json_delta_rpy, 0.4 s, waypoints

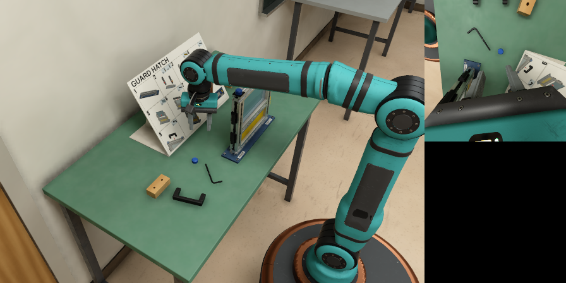R 584 71 164, 0 0 -100, 86 51 0, 46. Camera 17 824 977, 41 -60 -68, -82 -57 0

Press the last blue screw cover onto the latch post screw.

{"arm": {"position": {"x": 13.8, "y": 14.3, "z": -97.1}, "rotation": {"roll": 0.2, "pitch": -0.4, "yaw": 35.5}}}
